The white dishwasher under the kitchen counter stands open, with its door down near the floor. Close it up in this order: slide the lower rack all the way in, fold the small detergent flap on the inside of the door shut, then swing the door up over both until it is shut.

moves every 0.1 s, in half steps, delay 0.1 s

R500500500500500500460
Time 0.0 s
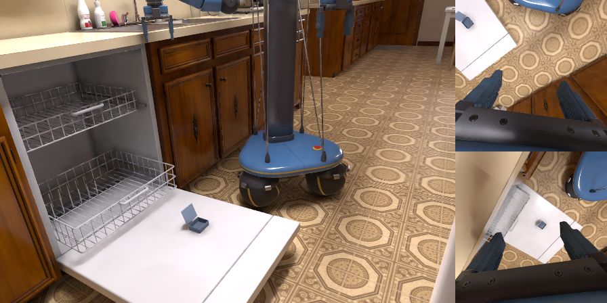C525 R423532606500600500597500523094e496499625 L587531549500600500597500523094e612494621

R497500484500494504460 L510498498
R491502460501486513460 L524494494499500503500
R486504440502478519460 L532494492498502505500
R482502427504474523460 L536494493
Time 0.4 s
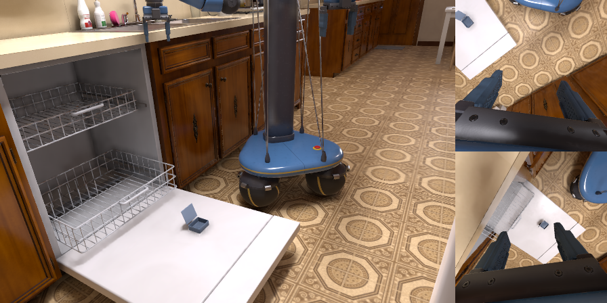C525 R421533600494600500595506530068e497499624 L590530548499600500597501522094e613495621

R482502420503474525460 L536494493500502504500
R481502419503472525460 L534492493
R482504420502472523468 L534492493499500503500
R482502420500472524500 L534494493498502505500
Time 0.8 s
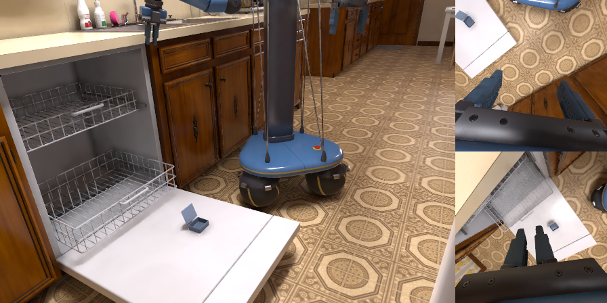C525 R417533582475597500584522550011e499499620 L598528546496600499598505521094e617495621

R484500420501472526500 L534494493
R483500418503472525500 L534494493499500503500
R483500418502472523500 L525494493499500503500
R485498417500472524500 L510498498
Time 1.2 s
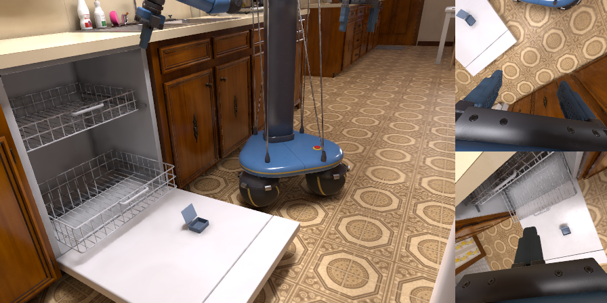C525 R413534564458591494566535566000e500498616 L606527545492600498598508520094e620495621

R485500419501472526500
R486500421503472525500
R485498419503472525500
R487496418500472524500
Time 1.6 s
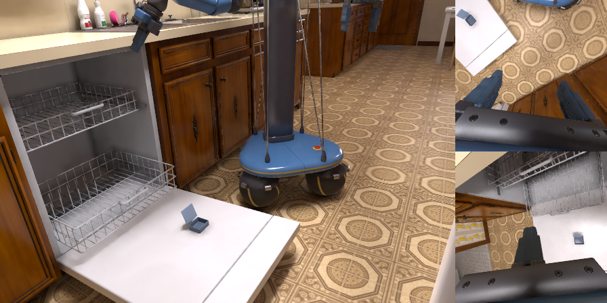C525 R410534545444582485543544579000e499497611 L606527545492600498598508520094e620495621

R491498427501476522500
R492498442502480519500
R494498463500488511500
hold
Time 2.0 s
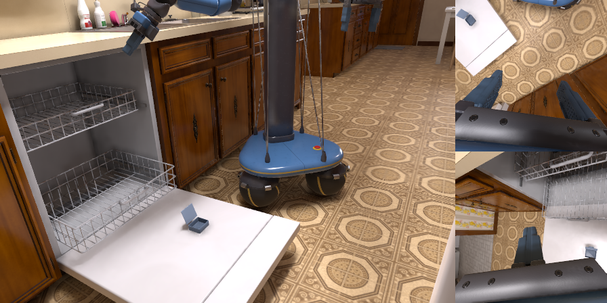C525 R408534530436573476521548585000e498496606 L606527544492600498598508520094e620495621

R499498498498498501500
R499500503
hold
L500502500
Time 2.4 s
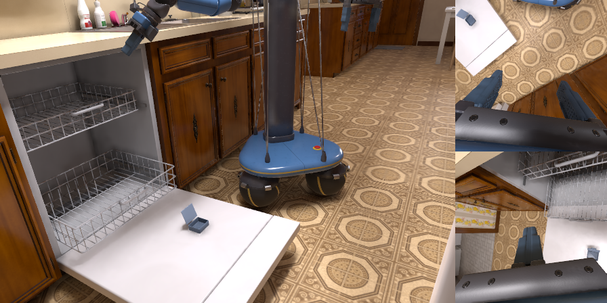C525 R408533530435572474520548585000e498496605 L606527545492600498598508520094e620495621

R500506500e500508500 L500506500e500508500
R500516500e500518500 L500514500e500518500
R500524500e500524500 L500522500e500524500
R500528500e500530500 L500530500e500530500
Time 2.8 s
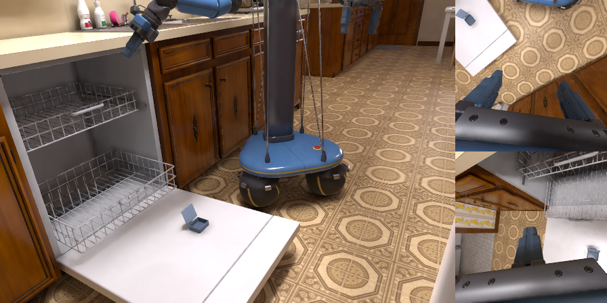C525 R408536530436572474520549585000e498498605 L606530545492600498598508520094e620497621

R500536500e500538500 L500536500e501538502
R501542502e500542500 L500542500e501542502
R501548502e500542500 L500548500e502542504
R500550500e500540500 L501550502e502542504
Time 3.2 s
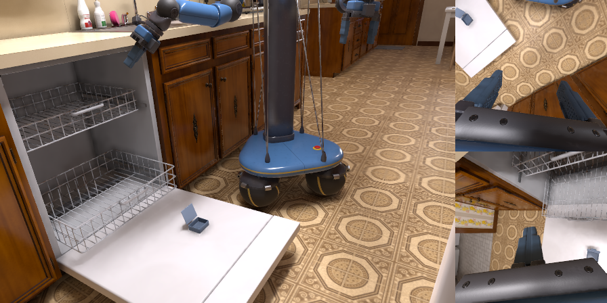C525 R408545530436572474520549585000e498505606 L606539544492600498598508520094e620505621

R500542500e500540500 L502542499e501540502
R500538500e500540500 L502540499e500540500
R500540500e500540500 L500540500e501540502
R500538500e500540500 L501538502e500540500
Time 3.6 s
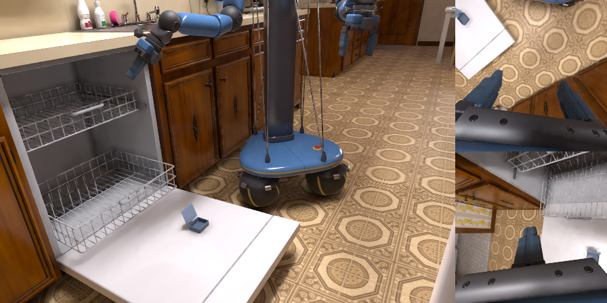C525 R408555530436572474520549585000e498514606 L606549544492600498598508520094e620514621

R500538500e500540500 L500538500e500540500
R500540500e500540500 L500540500e500540500
R500538500e500540500 L500538500e500540500
R500536500e500540500 L500536500e500540500
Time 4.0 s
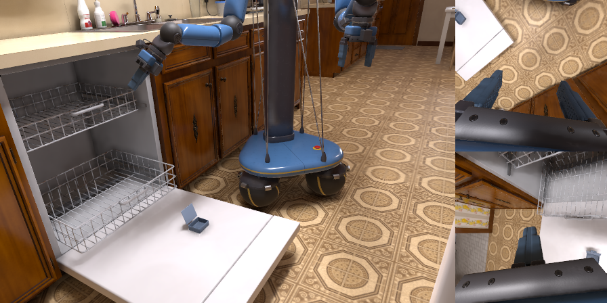C525 R408564530436572474520549585000e498523606 L606558544492600498598508520094e620523621

R500538500e500540500 L500540500e500540500
R500540500e500540500 L500540500e501540502
R500538500e500540500 L500538500e500540500
R500540500e500540500 L500540500e501540502
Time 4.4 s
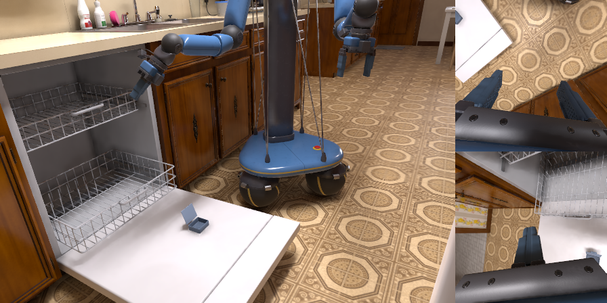C525 R408573530436572474520549585000e498532606 L606567544492600498598508520094e620532621

R501540502e500540500 L501540502e501540502
R501538502e500540500 L501538502e500540500
R500538500e500540500 L500538500e500540500
R500538500e500540500 L500538500e500540500
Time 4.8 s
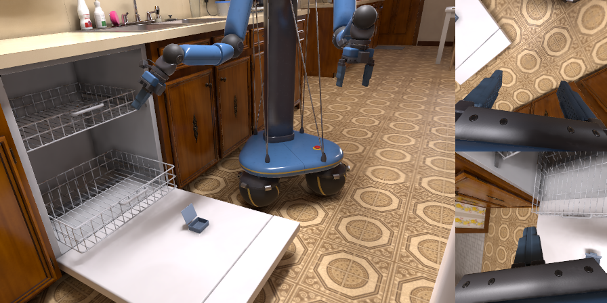C525 R408582530436572474520549585000e498541606 L606576545492600498598508520094e620541621

R500540500e500540500 L500540500e500540500
R500540500e500540500 L500540500e500540500
R500540500e500540500 L500540500e500540500
R500538500e500540500 L500540500e500540500
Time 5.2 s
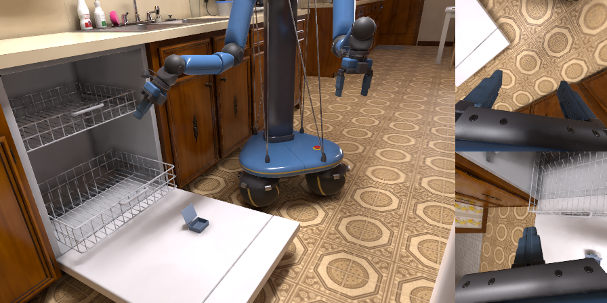C525 R408591530436572474520549585000e498550606 L606585545492600498598508520094e620550621

R500538500e500540500 L500538500e500540500
R500538500e500540500 L500538500e500540500
R500538500e500540500 L500538500e500540500
R500540500e500540500 L500540500e501540502
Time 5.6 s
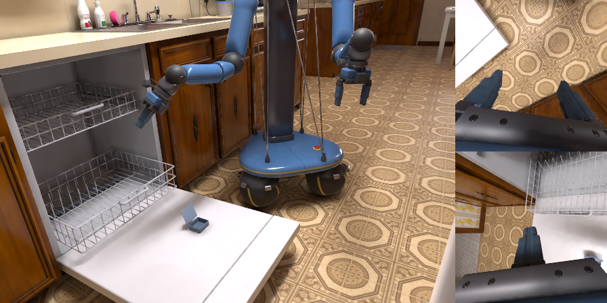C525 R408600530436572474520549585000e498560606 L606594544492600498598508520094e620559621

R500540500e500540500 L500538500e501540502
R500538500e500540500 L498538501e500540500
R500534500e500540500 L500536500e500540500
R500530500e500540500 L500530500e499540498
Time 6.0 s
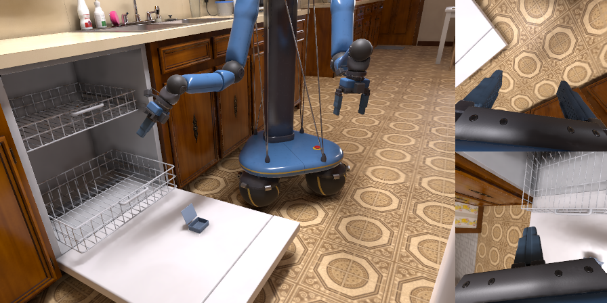C525 R408609530436572474520549585000e498568606 L606603545492600498598508520094e620568621

R501524502e500536500 L500524500e499534498
R501518502e500524500 L500516500e500522500
R500510500e500510500 L501508502e500510500
hold
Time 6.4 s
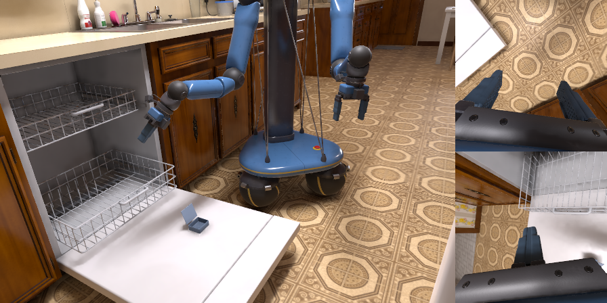C525 R408614530436572474520548585000e498576606 L606607544492600498598508520094e620575621

R500500500
L500502500
hold
hold
R500502500 L500502500
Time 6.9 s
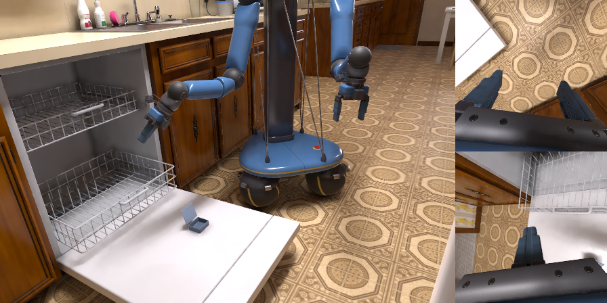C525 R408614530436572474520549585000e498576605 L606607545492600498598508520094e620576621

R500508500e500508500 L500508500e500508500
R500516500e500518500 L500516500e500518500
R501524502e500526500 L500524500e500526500
R500532500e500534500 L500532500e500534500
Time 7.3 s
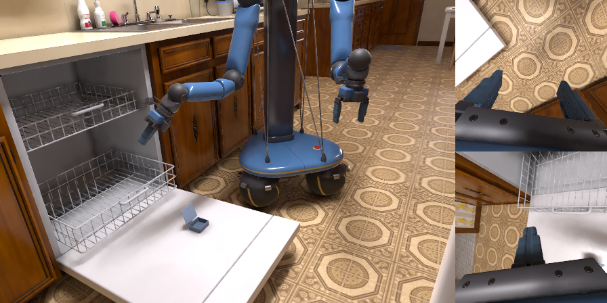C525 R408617530436572474520549585000e498578605 L606610545492600498598508520094e620577621

R500540500e500540500 L500540500e501540502
R500548500e500542500 L500548500e502542504
R500552500e500540500 L500552500e500542504
R500546500e500540500 L500546500e501542502
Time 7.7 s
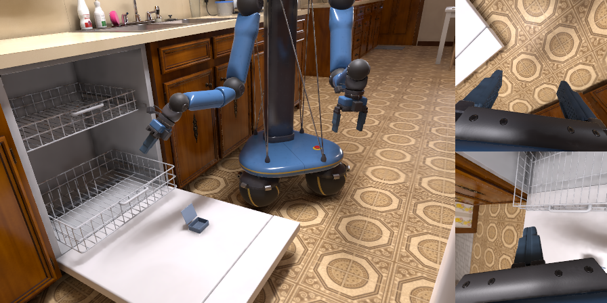C525 R408626530436572474520549585000e498586606 L606620545492600498598508520094e620586621

R500540500e500540500 L500542500e501542502
R500540500e500540500 L500540500e501540502
R500538500e500540500 L501538502e500540500
R500538500e500540500 L500538500e500540500
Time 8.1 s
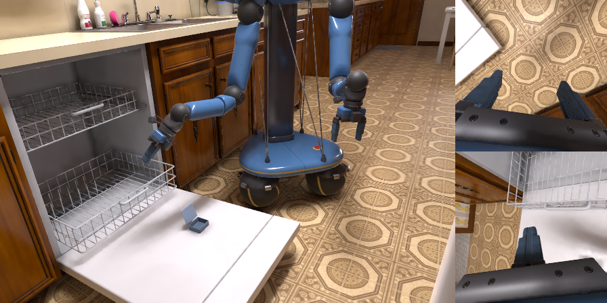C525 R408636530436572474520548585000e498595606 L606630545492600498598508520094e620595621

R500536500e500540500 L500538500e500540500
R500538500e500540500 L500538500e500540500
R500538500e500540500 L500538500e500540500
R501542502e500540500 L500540500e500540500
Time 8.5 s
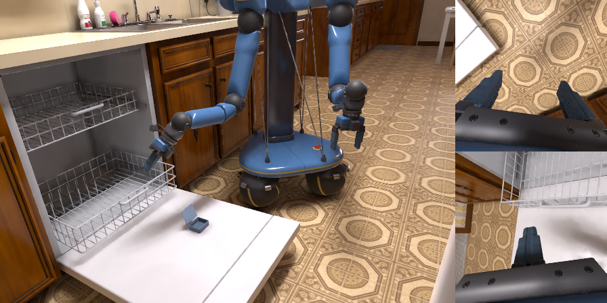C525 R408645530436572474520549585000e498604606 L606639545492600498598508520094e620604621

R500540500e500540500 L500538500e500540500
R500540500e500540500 L500540500e500540500
R500536500e500540500 L500538500e500540500
R500538500e500540500 L500540500e500540500
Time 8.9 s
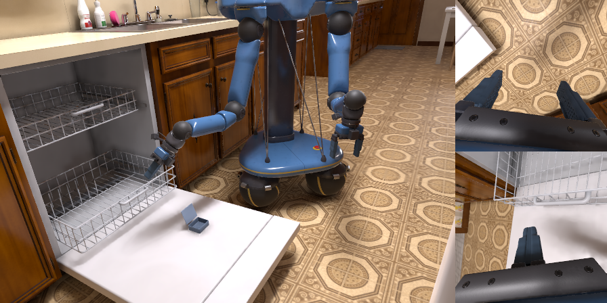C525 R408654530436572474520549585000e498613606 L606648545492600498598508520094e620613621

R500540500e500540500 L500540500e501540502
R500540500e500540500 L500540500e501540502
R500538500e500540500 L500538500e500540500
R500540500e500540500 L500538500e500540500
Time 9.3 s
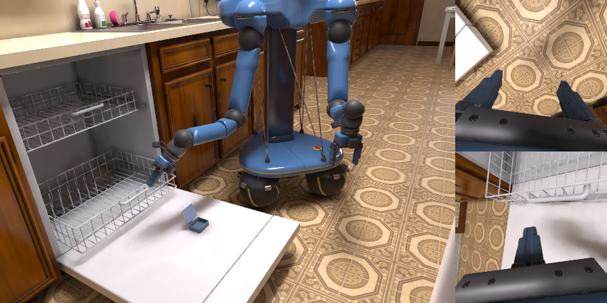C525 R408663530436572474520549585000e498622606 L606657545492600498598508520094e620622621

R500540500e500540500 L500540500e500540500
R500538500e500540500 L500538500e500540500
R500538500e500540500 L501538502e501540502
R500538500e500540500 L500538500e501540502
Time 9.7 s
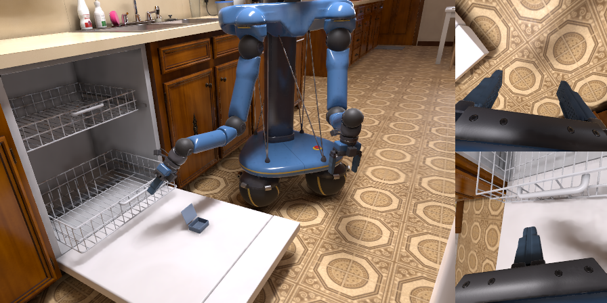C525 R408672530435572474520549585000e498631606 L606665545492600498598508520094e620631621

R501534502e500540500 L500536500e500540500
R500528500e500540500 L500528500e501538497
R500520500e500528500 L500518500e501528497
R500508500e500514500 L500508500e500514500
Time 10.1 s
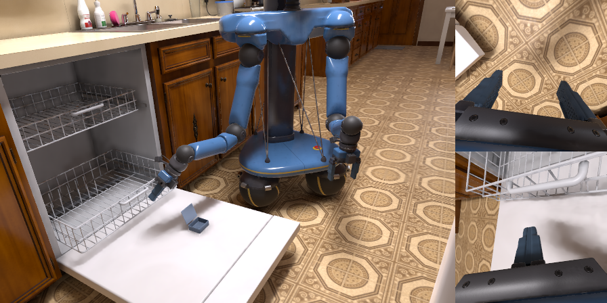C525 R408679530436572474520549585000e498640606 L606673545492600498598508520094e620640621

hold
L500502500
hold
hold
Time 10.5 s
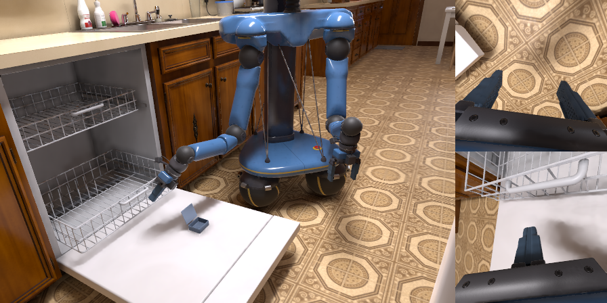C525 R408680530436572474520549585000e498642605 L606673545492600498598508520094e620641621

hold
R478518514
R454534529
R446538535
R448532535
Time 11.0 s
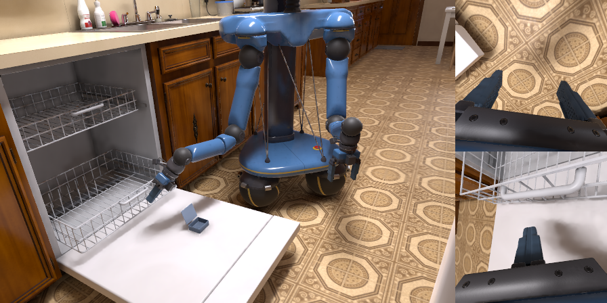C525 R403683533436572474520548585000e496642606 L606673545492600498598508520094e620641621

R450518531
R452506530
R444500536
R432500544
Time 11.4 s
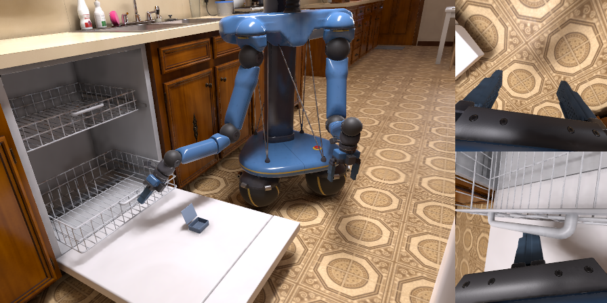C525 R392688540436572474520549585000e491640606 L606673545492600498598508520094e620641621

R417496550
R412496557
R410494558
R413494556
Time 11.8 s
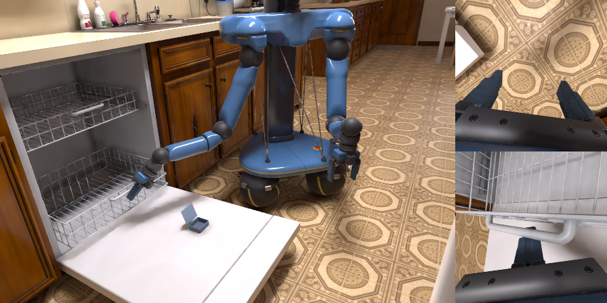C525 R376689549436572474520549585000e481636607 L606673545492600498598508520094e620641621

R421492553
R429492547 L503500501
R444490536
R458490528
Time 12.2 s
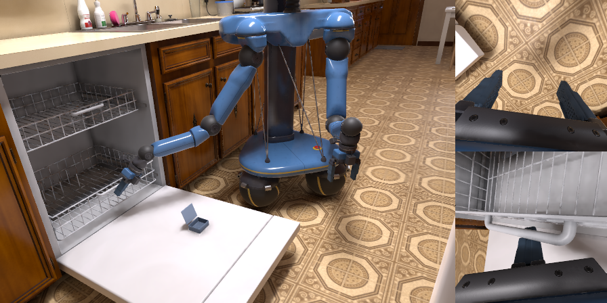C525 R359689560436572474520548585000e468629607 L606673545492600498598508520094e620642621

R464490523
R468490521
R480490513
R491490509
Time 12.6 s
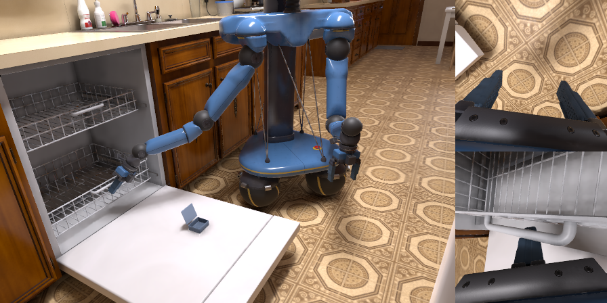C525 R352689564436572474520548585000e461623607 L606673545492600498598508520094e620642621

hold
R492488506
R497488503 L500498500
R517490490
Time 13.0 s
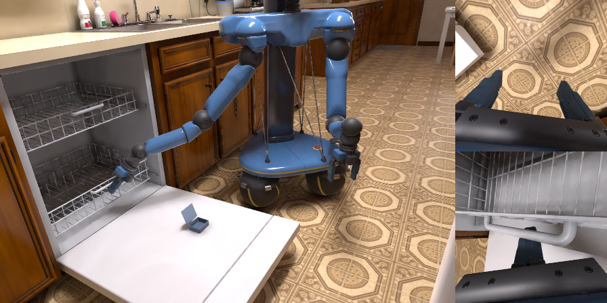C525 R352689564436572474520548585000e461623607 L606674545492600498598508520094e620642621

R547490472500500500500
R579502462503502492500
R598512460503504483500
R606514463505504476500 L500500500
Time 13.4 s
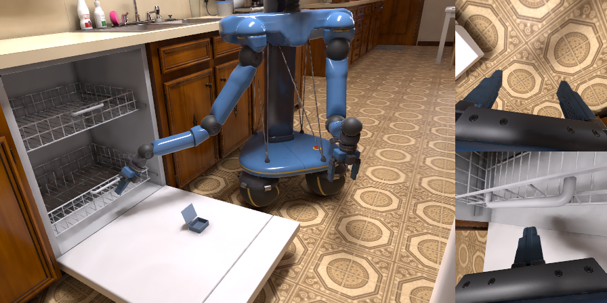C525 R364689559438575476523546586000e469630608 L606673545492600498598508520094e620641621

R608516471507504471500
R606518477506506469500
R608518476506506469500
R608518478508506468500
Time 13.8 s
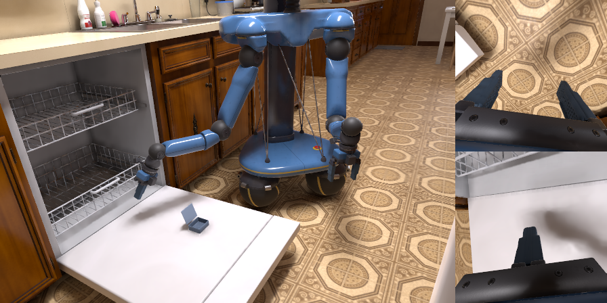C525 R388692553455587481535536586000e481636607 L606673545492600498598508520094e620641621

R608516478507506466500
R609514473507506466500
R611516474508506468500
R609516475506506469500
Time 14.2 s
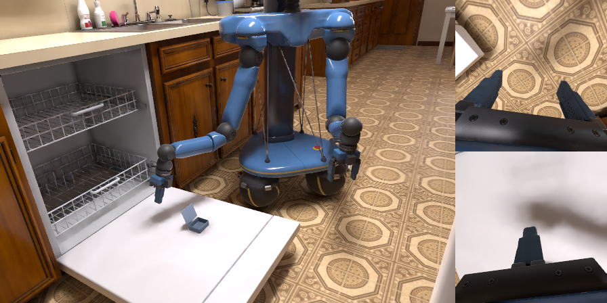C525 R412696548477596488546522586000e487639605 L606673545492600498598508520094e620641621

R606514472506504469500
R597512467505504478500
R582508463503502488500
R565506464
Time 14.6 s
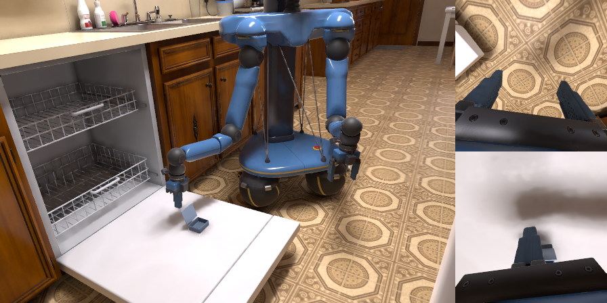C525 R435699541494600493552509585000e493640604 L606673545492600498598508520094e620641621

R553506467
R549508472
R545508473
R540516476
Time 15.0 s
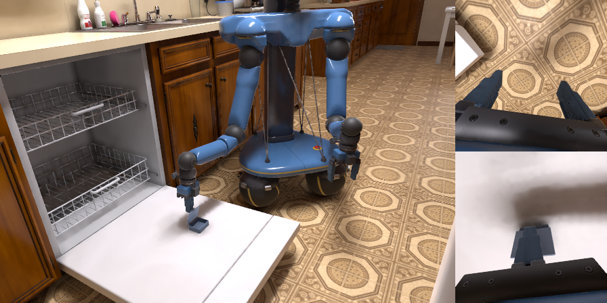C525 R446700534495600493552508585000e497641602 L606673545492600498598508520094e620641621

R532524479
R522526486
R513524490
R508524494
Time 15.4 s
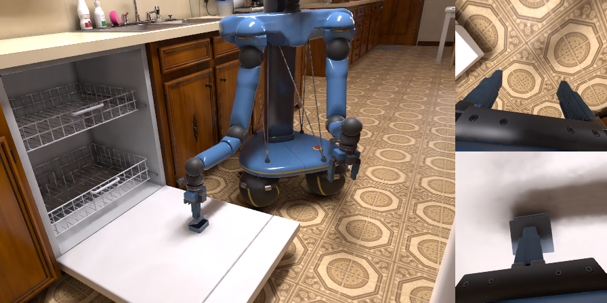C525 R453705530495600493552508585000e500641601 L606673545492600498598508520094e620641621

R504524498
R500524500
R498526501
R498524501
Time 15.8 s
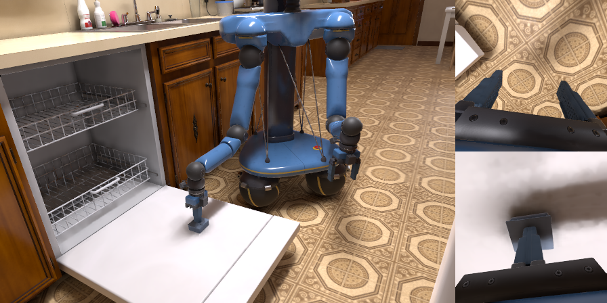C525 R454709530496600493552509585000e500641600 L606673545492600498598508520094e620641621

hold
R499524503
hold
R499518503
R498492501
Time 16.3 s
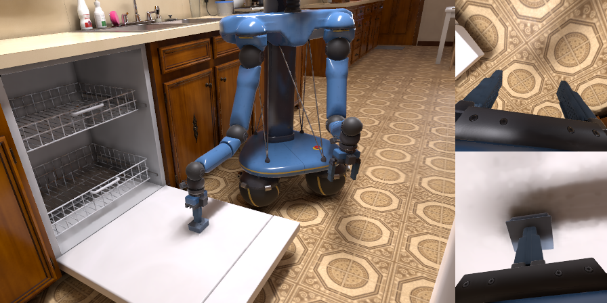C525 R454709530496600492552508585000e499641600 L606673545492600498598508520094e620641621

R503462503
R525448506503492507500
R550460513505480511500
R570484519508474514500 L500500500
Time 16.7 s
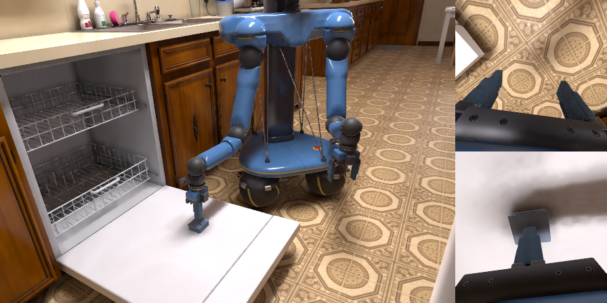C525 R456703530494600493550509586000e501642602 L606673544492600498598508520094e620642620

R582502522511470515500
R587508522511468515500 L500500500
R585508523511468515500
R586506525511468515500
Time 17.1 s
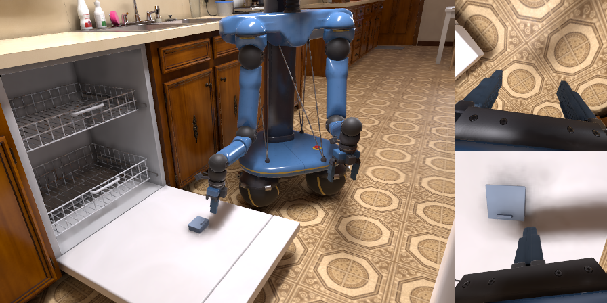C525 R473701535484599498528506596000e512646610 L606673545492600498598508520094e620641621

R587506527511468515500
R587506529508468514500
R587506529508470514500
R588508531510470513500
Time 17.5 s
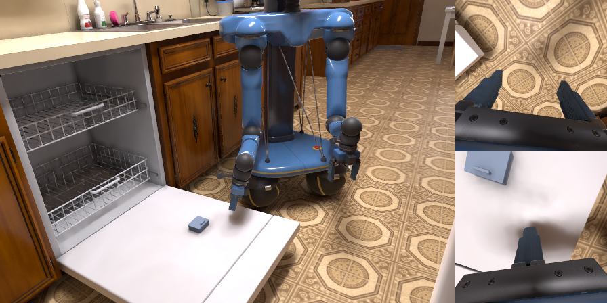C525 R493703541472596500503501600000e518648620 L606673545492600498598508520094e620641621

R588508531510468513500
R586510531508468514500
R586512531508468514500
R585522532510468513500
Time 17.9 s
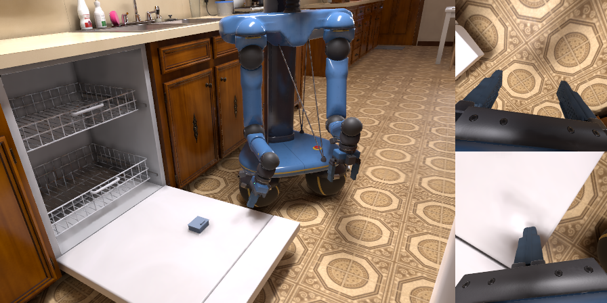C525 R512704548461592498479493598000e520648627 L606673545492600498598508520094e620641621

R582534527510468513500
R578550518508468514500
R571566507508468514500
R558580492508468512500
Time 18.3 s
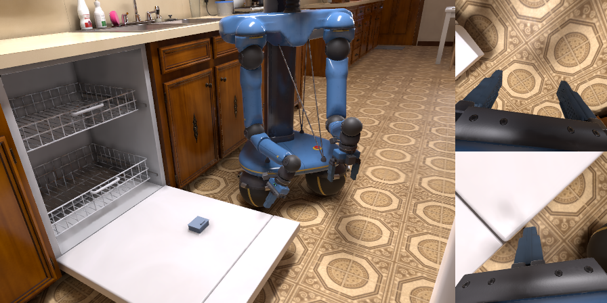C525 R531712554451587493457483589000e521648627 L606673545492600498598508520094e620641621

R542584472508468512500
R528580459505468511500
R518572452504470509500
R507562451502470510500
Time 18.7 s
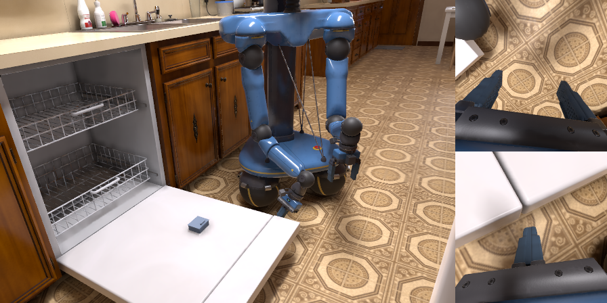C525 R541730549445582485439472574000e530646615 L606673545492600498598508520094e620641621

R495554450500468509500
R486540460499470507500
R484524470497476508500
R487500482498488510500
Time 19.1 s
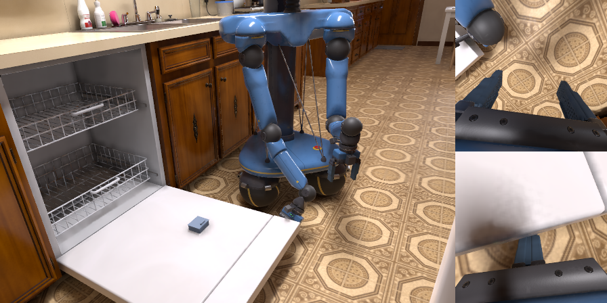C525 R540742538444578472426467558000e540641602 L606673545492600498598508520094e620641621

R492476493499496512500
R497478499499500507500
R499492503
hold
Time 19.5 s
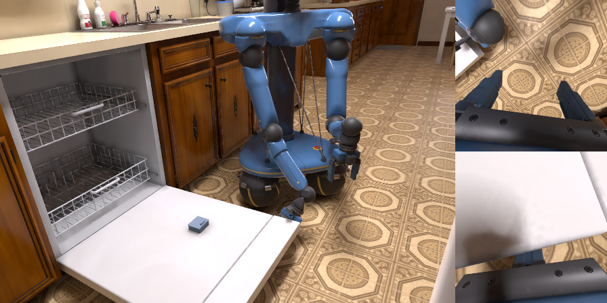C525 R538740536440573468425462554000e540641601 L606673545492600498598508520094e620641621

hold
R496472495497502508500
R492444493494502516500
R489418490487502521500
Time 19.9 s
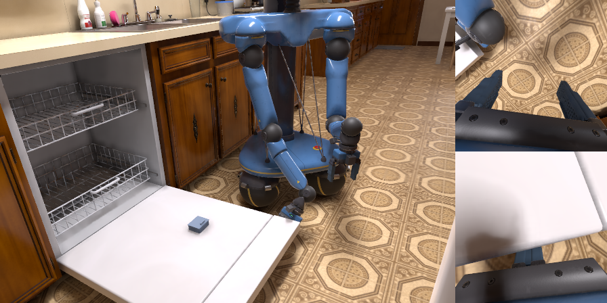C525 R538738536438572468426461555000e540642603 L606674545492600498598508520094e620642621

R484402489483502521500
R481392491480502520500
R476388495479502521500
R471386500478502519500
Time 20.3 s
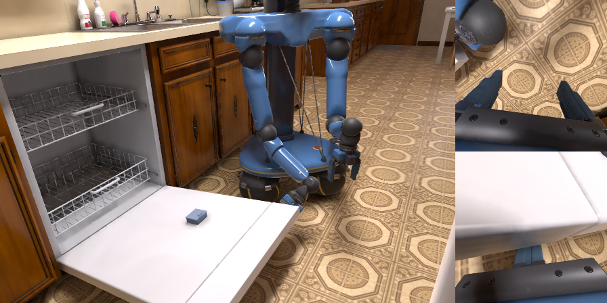C525 R536718535428557461433457561000e534645612 L606673545492600498598508520094e620641621

R467388504480504518500
R462388508481504517500
R461390511483504516500
R458392514487508515500
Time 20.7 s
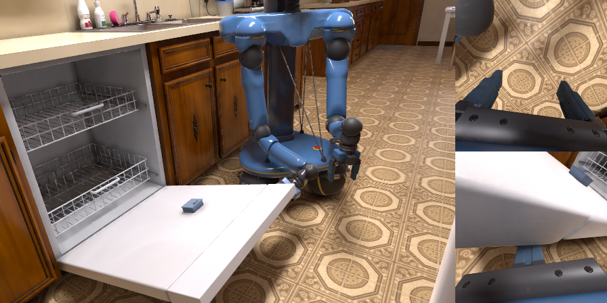C525 R530694536421541455440459569000e527648621 L606674544492600498598508520094e620641620

R455394518489510514500
R454394520491510513500
R452396526492512512500
R450398529492512512500
